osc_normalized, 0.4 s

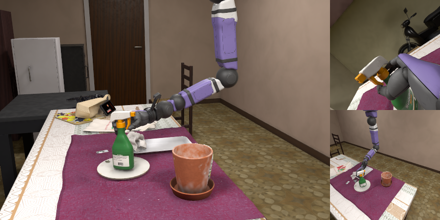R 448 -135 180, 88 44 -19, 45 -89 5, 39, tips 15 22 122, 21 77 123, 3 75 123, -13 74 119, -27 74 107. Base. Camera 1233 679 536, -76 -60 -25, -62 79 -1

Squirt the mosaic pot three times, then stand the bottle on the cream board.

[0.004, -0.007, -0.030, -0.029, -0.012, -0.001, 0.49, 0.000, 0.000, 0.000, 0.000, 0.000, 0.000, 0.000, 0.000, 0.000, 0.000, 0.000, 0.000, 0.000, 0.000, 0.000, 0.000, 0.000, 0.000]
